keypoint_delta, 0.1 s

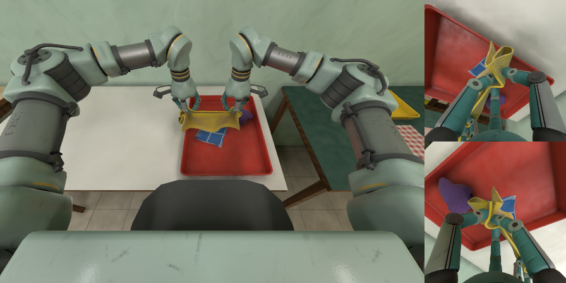R 90 406 441, 0 100 0, -86 0 -51, 16, tips 0 -21 145, -3 -1 145, -20 13 145. L -103 405 438, 0 100 0, -87 0 50, 17, tips 0 22 145, -4 1 145, -20 -12 145. Base. Head 0 54. Camera 587, 0 82 58, 100 0 0

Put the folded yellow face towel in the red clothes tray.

R500499500488500493514500508t500505498i493494494m509494496 L497499500513501492488501507t500496499i493505495m509506496 B500488500
